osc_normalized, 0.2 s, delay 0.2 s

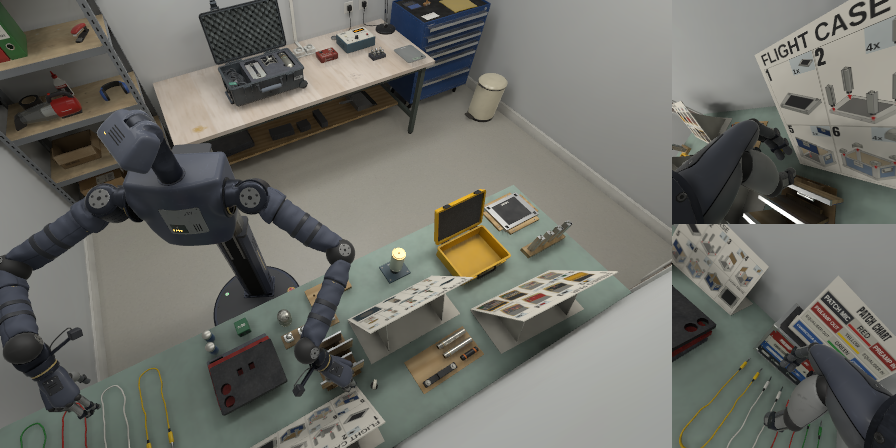R 580 -239 1124, 0 0 -100, 84 54 0, 71, tips 15 4 125, 23 89 126, 7 90 126, -10 40 66, -21 39 59. L 561 462 965, -1 -1 -100, -42 -91 1, 18, tips 15 -32 123, 24 -65 125, 7 -64 125, -10 -40 66, -21 -39 59. Base. Camera 757 472 2153, -57 1 -82, 5 100 -3

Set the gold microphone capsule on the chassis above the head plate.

[0.000, 0.000, 0.000, 0.000, 0.000, 0.000, -0.47, 0.000, 0.000, 0.000, 0.000, 0.000, 0.000, 0.000, 0.000, 0.000, 0.000, 0.000, 0.000, 0.000, 0.000, 0.000, -0.013, 0.237, -0.150, 0.012, -0.002, 0.085, 0.50, 0.000, 0.000, 0.000, 0.000, 0.000, 0.000, 0.000, 0.000, 0.000, 0.000, 0.000, 0.000, 0.000, 0.000, 0.000, 0.000, 0.000, 0.000]
